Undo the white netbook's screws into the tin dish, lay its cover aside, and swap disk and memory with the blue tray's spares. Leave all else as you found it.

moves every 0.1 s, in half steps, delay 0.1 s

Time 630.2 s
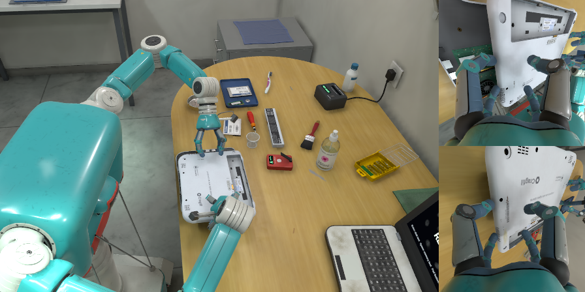C544 R512710400491578562562455565065t500456623i534500622m500534622r453500623e477698314 L503709458508578438578456455069t500541623i541500623m500459623r459500623e453668548

R508496428r512500499 L512496406e575526449
R508496428t500506500i502500501m500502501r509500500 L512496406
R508494428t500505500i504500501m500504501r507500500 L514494407i487500498m500516498
R508496428t500504500i505500501m500505501r506500500 L514494405
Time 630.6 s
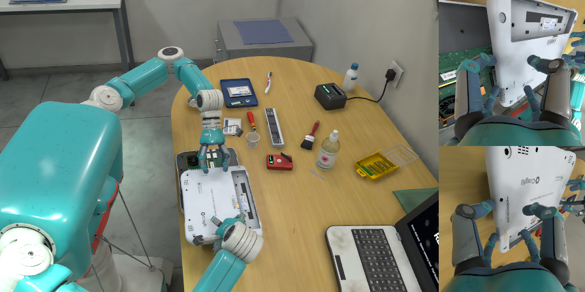C544 R515710383491578562562455565063t500456623i532500622m500533622r453500623e472698304 L506709441508578438578456455069t500541623i541500623m500459623r459500623e468673538

R510496429t500504500i505500500m500505500r506500500 L512494404
R508496428t500504500r506500500 L512494406m500516498
R508496428t500507500i498500500m500498500r510500500 L512494406
R508496428t500509499i494500499m500494499r513500499 L512496406i488500498
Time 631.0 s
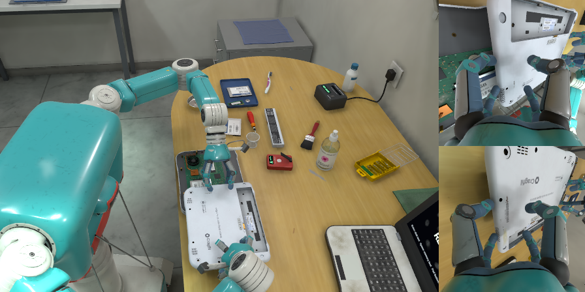C544 R518710365491578562562455565070t500455623i538500623m500538623r452500623e467697296 L510709423508578438578456455070t500541623i541500623m500459623r459500623e481676524

R510496429 L514494407
R510496429 L514494407
R509498431i499500500m500499500 L512496406
R507508441r512501500 L509508418i489500498m500515498
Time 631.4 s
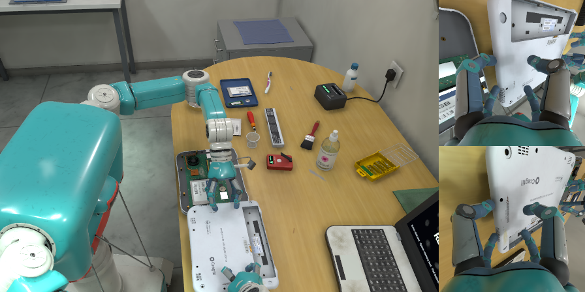C544 R522710347491577563562455564063t500456623i532500622m500533622r453500622e463695290 L513709405508578438578456455070t500541623i541500623m500458623r459500623e490678508

R507522453t500506500i502500500m500502500r509501500 L509520431e516510440
R502538477t500505500i504500500m500504500r508501500 L504534455
R499546497t500504500i505500501m500505501r507501500e491518496 L501540475
R496544509t500504500r506501500 L499542487i490500499
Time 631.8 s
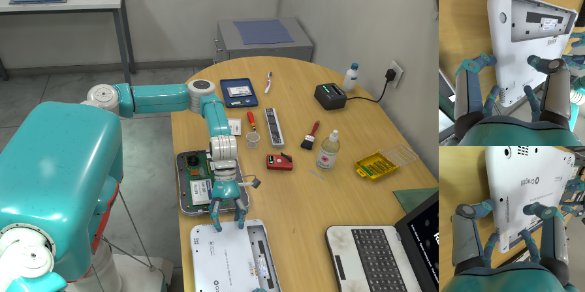C544 R524715335491577563562455564065t500455623i534500622m500534622r453500622e461696287 L516714393508578438578456455070t500541623i541500623m500458623r459500623e494680496

R498536512t500505500i501500500m500501500r508501500 L500534489
R497526514t500508499i496500499m500496499r512501499 L497524490
R497518514i495500499m500495499r513501500 L497516490
Rr512501500
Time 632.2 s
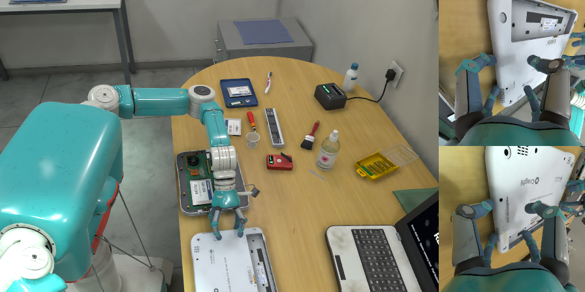C544 R524723335491578562562456565067t500455623i536500622m500536622r453500622e459699287 L516723393508578438578456455070t500541623i541500623m500458623r459500623e494685496

Rr512501500 Li491500499
Rt500506500i501500500m500501500r509501500
Rt500505500i504500500m500504500r507501500
R496504511t500503500i505500501m500505501r506501500 L499500491
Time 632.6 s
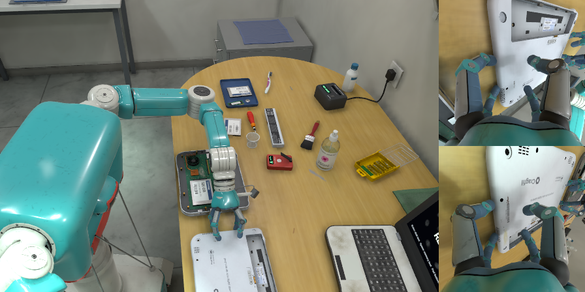C544 R524724335491578562562455565063t500456623i532500622m500533622r454500622e459699287 L515724393508578438577455455069t500541623i541500623m500459623r459500623e493685496

R497502503i505500501m500505501r505501500 L498500499i492500499
R498498495i504500501m500504501r504501501 L497496507
R500484489t500502500 L498480510m500511499
R498464489 L498460510i501500500m500507499
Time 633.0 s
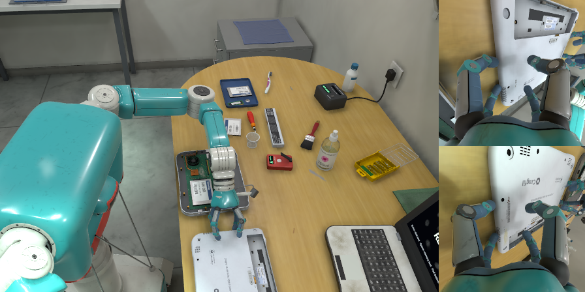C544 R524724334490577563562455565067t500457623i538500623m500538623r454500622e459699287 L515724394508577437577455455063t500541623i535500622m500465622r459500623e493685498

R498446493i503500500m500503500r504500500 L497446507i506500501m500502500
R499442497i503500500 L499444504i508500501m500498500
R498462499 L500462500m500493501
L500484500m500490501
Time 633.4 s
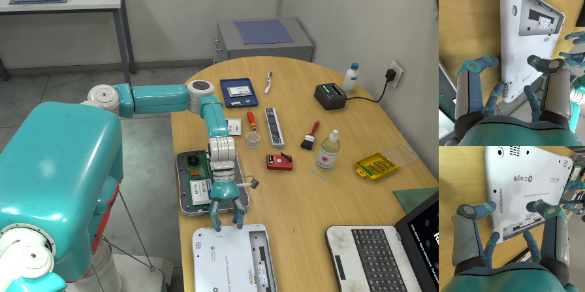C544 R524715332490577564562454564069t500458623i540500623m500541623r458500623e461695286 L515714395509576436577454456058t500541623i538500623m500470622r459500623e493681499

Lm500491501
Lm500493500
L497498501
Lm500498500
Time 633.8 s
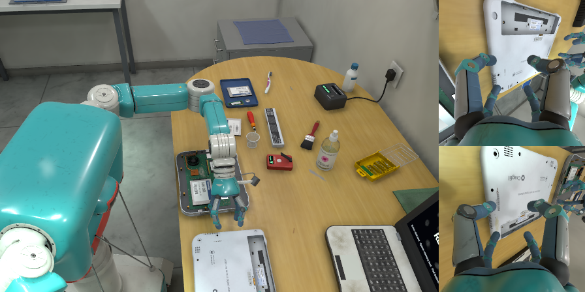C544 R524714332490576564562455564069t500458623i541500623m500541623r458500623e461694286 L515713395509577436578455456068t500541623i541500623m500460623r459500623e493680499

R499492502 L498494499
R499482502 L498484499
R497468503499496491500t500491500i509500500m500509500r491500500 L498468510501498496500t500492500i492500500m500508500r508500500
R491454507495490479500t500485500i515500500m500515500r485500500 L500452528505496491500t500488500i488500500m500512500r512500500
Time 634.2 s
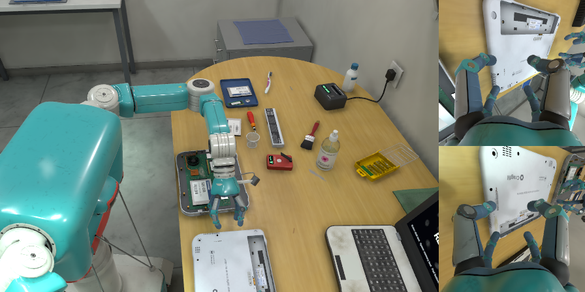C544 R524712333490576564562454564069t500458623i541500623m500541623r458500623e461693286 L515712395509577436578455456070t500541623i541500623m500458623r459500623e493679499

R485452516491480462500i514500500m500514500 L502450552510492485500t500488500i488500500m500512500r512500500
R482464525484472447500 L506462581515488478500t500488500i488500500m500512500r512500500
R479476528480466439500 L507472601519486473500t500496500i497500500m500504500r504500500
R476480529476464438500 L505474607519486471500t500495498i493500498m500508498r508500498
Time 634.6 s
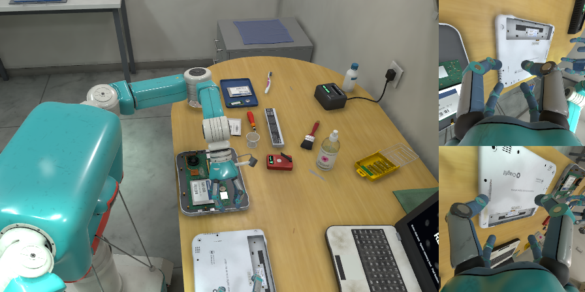C544 R522704336502581558539446574098t500444623i555500623m500555623r445500623e458691283 L516703406521579443575450457044t500528623i529500623m500471623r471500623e491671507

R476480529471464440500 L506474605522486470500t500497500i497500500m500503500r503500500e459456570
R478480530468462443500 L506476603521486472500t500496500i496500500m500504500r504500500e455456562
R478480530463462445500 L507476601521486474500i497500501m500503501r503500501
R478482530460462448500 L505478594520488475500t500496499i493500498m500507498r507500498
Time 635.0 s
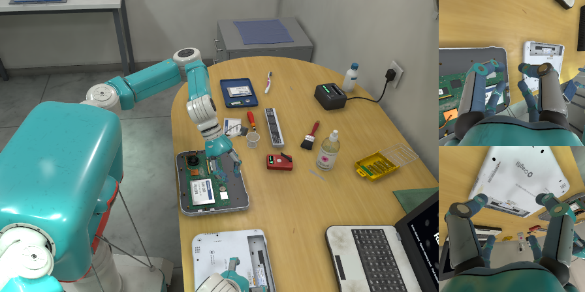C544 R518700342526585546492455589099t500443623i556500623m500557623r444500623e454691279 L518698429543580459568441456034t500523623i524500623m500476623r476500623e482662522

R480480531457462450500 L504480574519490479500t500500501i498500500m500502500r501500500
R477482532454462453500 L503486550512492485500t500501500
R480482531452466458500 L500492528507496494500m500498501r498500501
R481482527454470463500 L500496513
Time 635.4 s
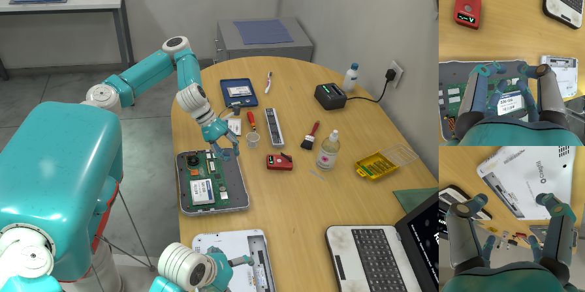C544 R514697348548583530455494589099t500443623i556500623m500557623r444500623e454687278 L519694445558577472562437454029t500521623i521500622m500480623r479500623e473658531

R483484522461476473500
R489490513472484483500
R495494509485490490500
R497496503
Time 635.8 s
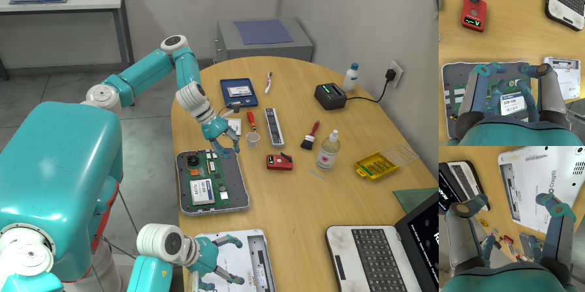C544 R511694352561577517442529576100t500443623i556500623m500557623r444500623e457682280 L519694447558577474562437453030t500522623i521500623m500479623r478500623e472658532

hold
hold
hold
L498498499501500498500
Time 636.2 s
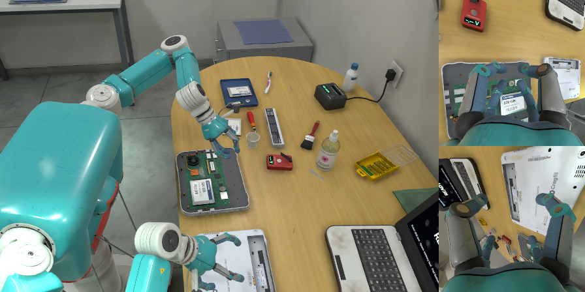C544 R511694352562577516441532574100t500443623i556500623m500557623r444500623e457682280 L519694447558577474562437453030t500522623i521500623m500479623r478500623e473658532

L499498497
B500501496
L498496499 B500501490
B500501481
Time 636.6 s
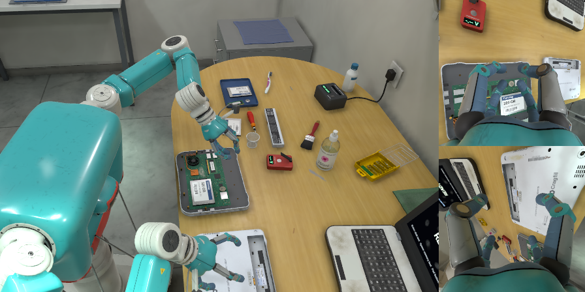C544 R511694352562577516441532574100t500443623i556500623m500557623r444500623e457682280 L519694447559577474561437453030t500522623i521500623m500479623r478500623e473658531

R496496499 B500500472
L498496499 B500499465
R499498497 B500498459
L501498498 B500497453
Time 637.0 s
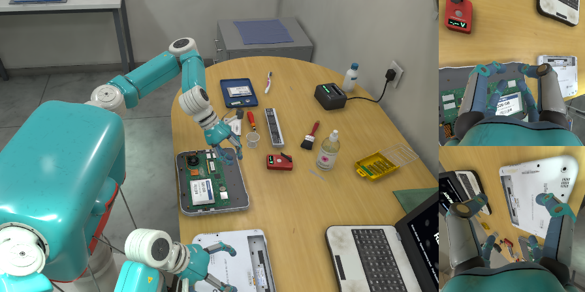C544 R506694345563577512447532578100t500443623i556500623m500557623r444500623e448682277 L521694439557577470558437449030t500522623i521500623m500479623r478500623e482658526

R498498499 B500495448
B501494442
B501492437
B501489433
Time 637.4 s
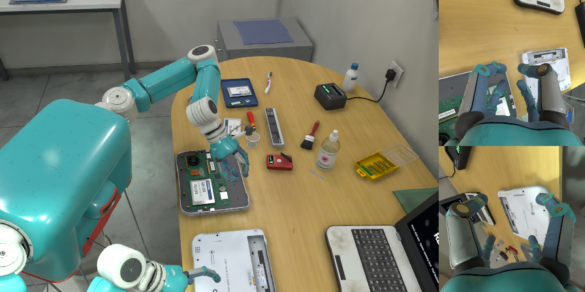C544 R495694330564577502460532586100t500443623i556500623m500557623r444500623e427682272 L525694420551577461549437440030t500522623i521500623m500478623r478500623e499658513

L498498499 B500487429
B500485427
R498498499 L500498500 B501482422
R499498497500502500500 B503480419
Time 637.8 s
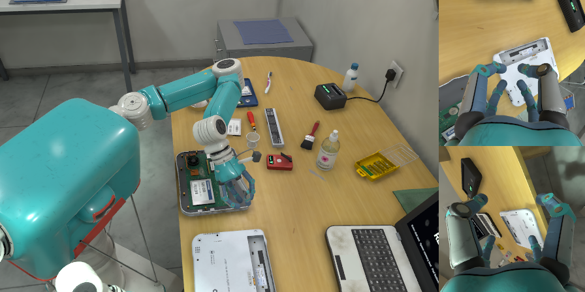C544 R477694314563577489478532592100t500443623i556500623m500557623r444500623e398682271 L525694396542577451536437431030t500522623i521500623m500478623r478500623e519658492

B503477422
L500498500 B503474428
B502471430
B502469429
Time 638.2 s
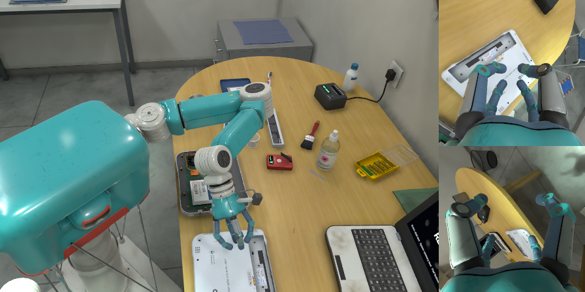C544 R451694297558577472504532595100t500443623i556500623m500557623r444500623e364682276 L518694364528577442517437424030t500522623i521500623m500478623r478500623e538658458

B501466429
R498498499 L498498499 B501463433
B501460439
B501457445
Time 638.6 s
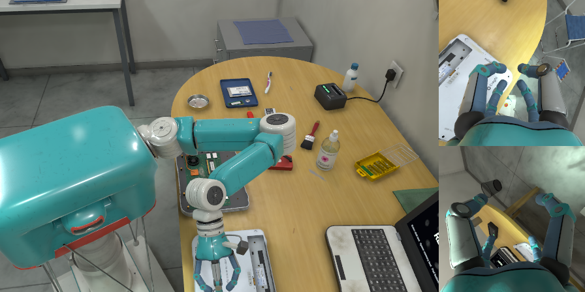C544 R423694288549577458527532591100t500443623i556500623m500557623r444500623e334682290 L505694335513577437497437423030t500522623i521500623m500478623r478500623e548658422

B500454452
B500452457
B499449463
R501498498 L500498500 B499447467
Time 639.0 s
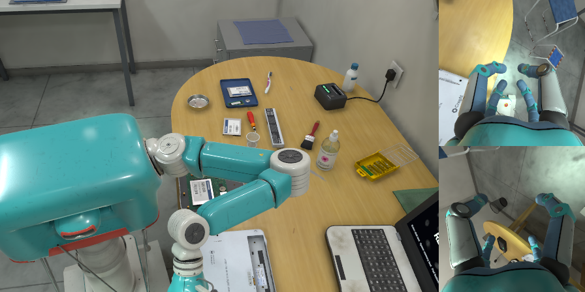C544 R399694285539577449546532583100t500443623i556500623m500557623r444500623e312682306 L489694314499577436481437425030t500522623i521500623m500478623r478500623e550658389

B498445471
B498443479
R502498501 B497441484
B497439490
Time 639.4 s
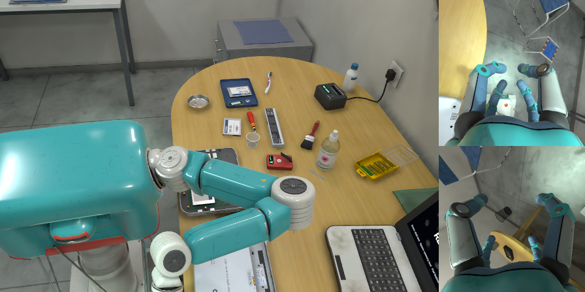C544 R384694285532577444557532576100t500443623i556500623m500557623r444500623e300682318 L477694301490577437471437428030t500522623i521500623m500478623r478500623e547658368

R502498501500498500500 L503498503 B496438496
B496438494
B495438491
B489439489
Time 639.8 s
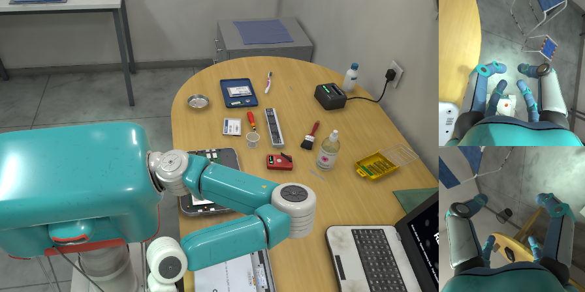C544 R382694285531577444558532575100t500443623i556500623m500557623r444500623e299682319 L476694300489577437469437429030t500522623i521500623m500478623r478500623e547658365

B479439487
B467441478
B457442477
L499496502 B448443477
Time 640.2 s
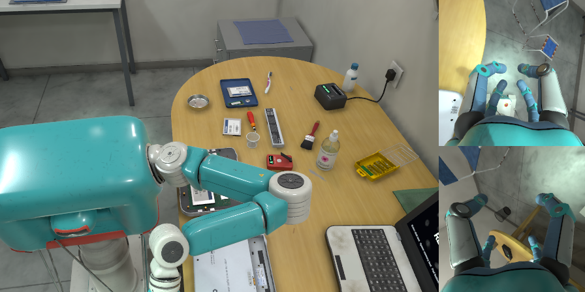C544 R383694292532577445556532577100t500443623i556500623m500557623r444500623e299682325 L476694309490577437471437428030t500522623i521500623m500478623r478500623e546658376

B441444477
B436445477
B433446477
B433448478
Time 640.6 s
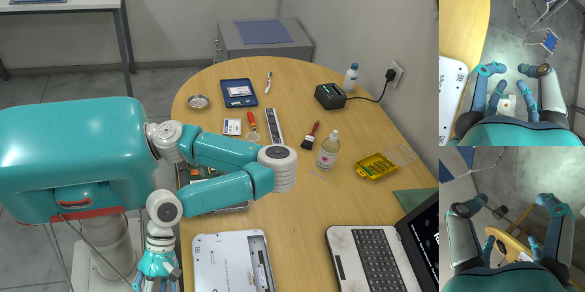C544 R379694315532577444556532577100t500443623i556500623m500557623r444500623e295682348 L472694333491577436471437428030t500522623i521500623m500478623r478500623e542658399

B437449478
R500498500 B442449478
B451450478
B461451478
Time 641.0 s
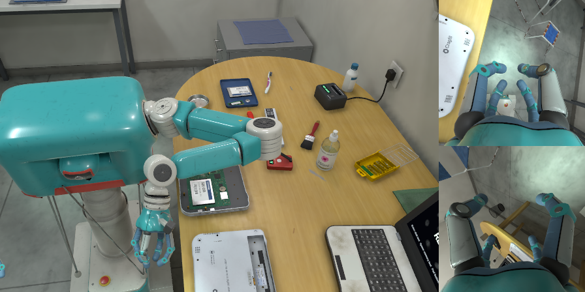C544 R374694341532577444556532577100t500443623i556500623m500557623r444500623e290682373 L467694358491577436471437428030t500522623i521500623m500478623r478500623e537658425

B472451478
B485451478
B494451481
B498451493
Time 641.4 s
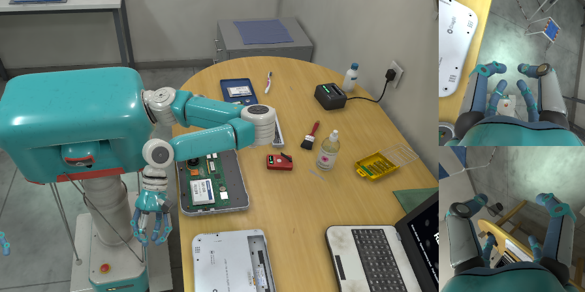C544 R371694352532576444557532576100t500443623i556500623m500557623r444500623e287682385 L464694369490576436470437429030t500522623i521500623m500478623r478500623e534658434

R502500501 L502498501 B499450517
R504494506 B498450531
R503496503 L502496505 B497451537
B496453528
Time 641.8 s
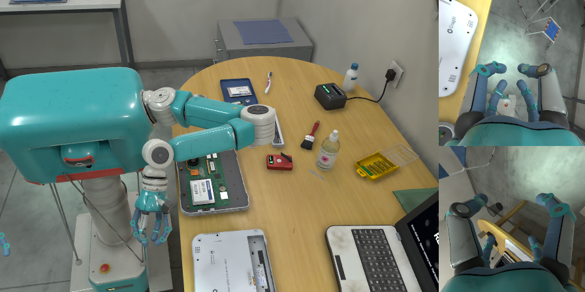C544 R375694351534576445554532578100t500443623i556500623m500557623r444500623e290682381 L468694371493577436473437427030t500522623i521500623m500478623r478500623e535658440

B497455531
B498456546
B497457561
R502498501 L502498501 B496459570
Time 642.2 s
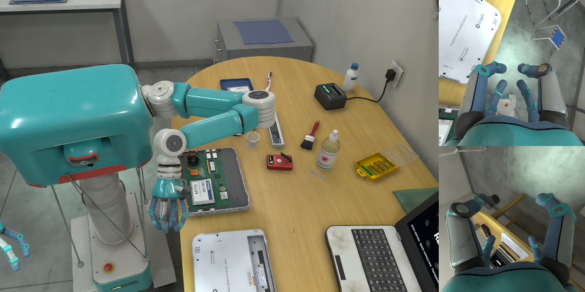C544 R387694350540577449545532583100t500443623i556500623m500557623r444500623e300682371 L477694380499577436481437425030t500522623i521500623m500478623r478500623e537658456

R504498501 B494462569
B493465566
L501498503 B494469565
B495472566
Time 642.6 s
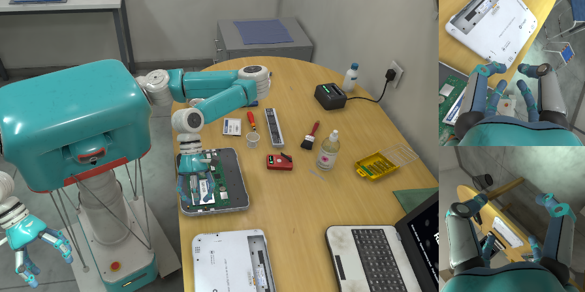C544 R415694353550577460524532592100t500443623i556500623m500557623r444500623e325682352 L495694403514577437499437423030t500522623i521500623m500478623r478500623e535658491

B495474576
B496477582
R501496503 B496480577
L499498497 B497483580
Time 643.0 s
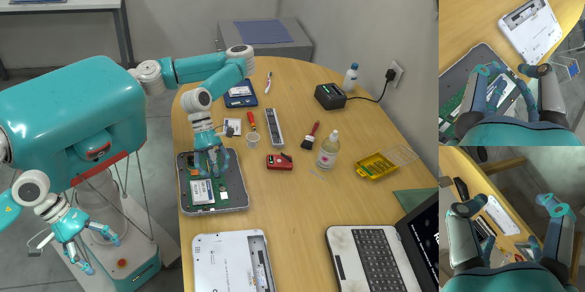C544 R439694361558577472503532595100t500443623i556500623m500557623r444500623e352682340 L507694428528576442516437424030t500522623i521500623m500478623r478500623e527658522

B498486581
B498489577
B499492577
B500495572
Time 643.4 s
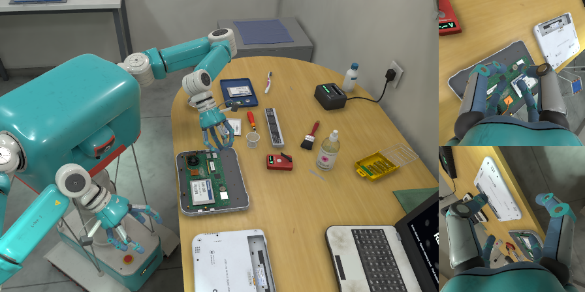C544 R463694374563577486481532593100t500443623i556500623m500557623r444500623e383682334 L513694455540577450533437430030t500522623i521500623m500478623r478500623e510658552

B500497569
B501499564
B502502557
B502504552
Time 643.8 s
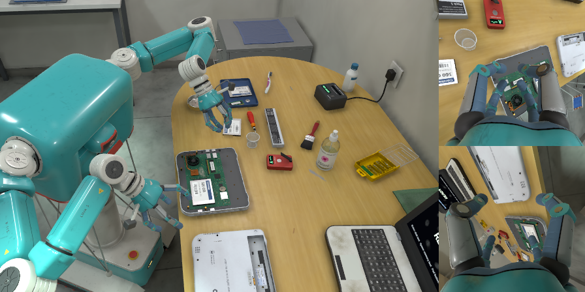C544 R480694390564577499464532587100t500443623i556500623m500557623r444500623e410682335 L513694479550576459546437438030t500522623i521500623m500478623r478500623e492658573

B501505545
L500496500 B501507536
B501509529
L500498500 B501510520
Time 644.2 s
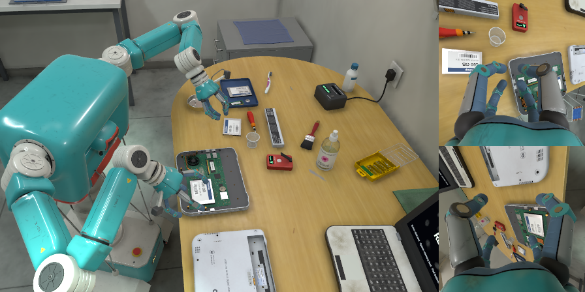C544 R491694402564577508452532582100t500443623i556500623m500557623r444500623e429682338 L512694495555577466554437445030t500522623i521500623m500478623r478500623e478658585

R498498499 B501511512
R494496498 L496496499
hold
hold
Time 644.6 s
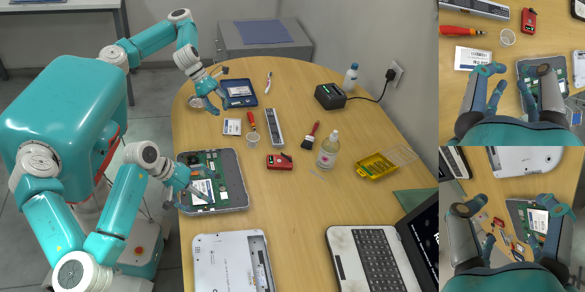C544 R495694406563577511448532579100t500443623i556500623m500557623r444500623e435682339 L512694500556577469557437447030t500522623i521500623m500478623r478500623e473658588

hold
hold
hold
hold
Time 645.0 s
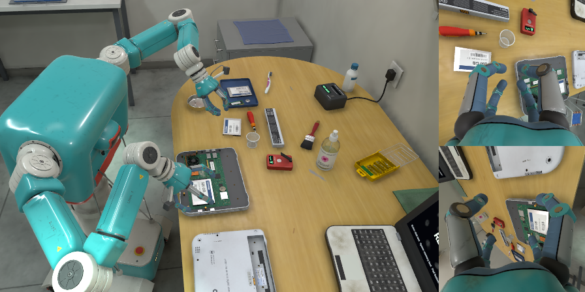C544 R495694406563577510448532579100t500443623i556500623m500557623r444500623e435682339 L512694499556577468557437447030t500522623i521500623m500478623r478500623e474658588

hold
hold
hold
R499502508499498504500t500497500i504500500m500503500r496500500 L493502489496502505500t500496500i496500500m500505500r505500500 B500500500
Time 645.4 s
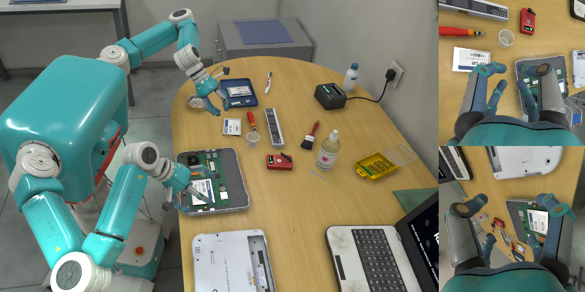C544 R495694405563577510449532580100t500443623i556500623m500557623r444500623e435682339 L512694499556577468557437447030t500522623i521500623m500478623r478500623e475658588

R499506519496496511500t500494500i506500500m500506500r494500500 L485510473492504510500t500489500i489500500m500512500r512500500
R504516534492494522500 L477524447484506520500t500489500
R499520549489490530500 L460530425477508528500t500498499i496500498m500504498r504500498
R501526565489486536500 L453540410473508537500t500494497i489500495m500511495r511500495
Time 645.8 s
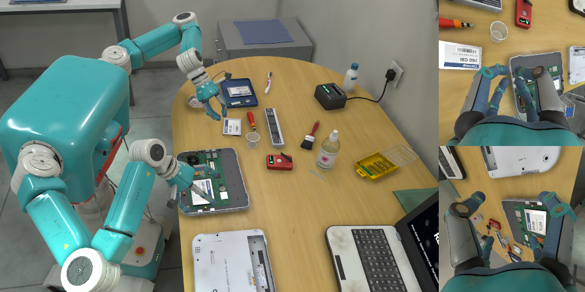C544 R496697409556582509444530577109t500439623i561500623m500561623r439500623e440681342 L510697492549579462560438449014t500514623i514500623m500486624r486500624e478660585

R507534571488484543500r499500500e568472568 L456546402474510541500t500499500i498500499m500502499r502500499e537550448
R507534573488482544500e562454568 L456542407474510540500t500494498i493500497m500508497r508500497e530550447
R503532572488482544500e555452570 L457536415478508535500t500492496i489500494m500512493r512500493
R501530565492484540500e545468568 L469528439484506526500t500489494i485500491m500516490r516500490
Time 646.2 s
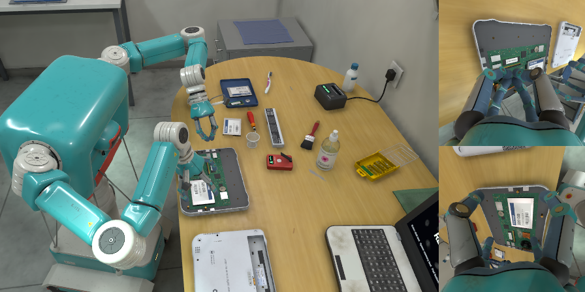C544 R495704423529596505429518568111t500437623i562500623m500562623r438500623e454676357 L500707471523579444573448456005t500510622i508500621m500492621r492500621e486670574

R502526556495486537500e537486565 L481516461489504517500t500494497i490500495m500511494r511500494
R500518540497490525500e526496550 L489504483t500501501i500500501m500501500r501500500
R499512525497494514500e516496532 L495500496499502502500t500504502i505500502m500496502r496500502
R500502511500496506500e506494513 Lt500501500i501500500m500500499r499500500
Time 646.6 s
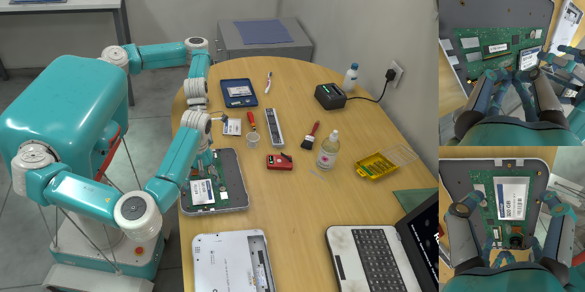C544 R495710435503600500420502560111t500437623i562500623m500562623r437500623e462671371 L495711462511577437579455458002t500508621i507500620m500493621r494500621e488677568

Lt500501501i501500501m500499501r499500501
R498496499 L498496499t500495498i493500497m500507497r507500497
R497498497500502500500 Lt500491495i486500492m500514492r514500492
Lt500489493i484500490m500517489r516500489
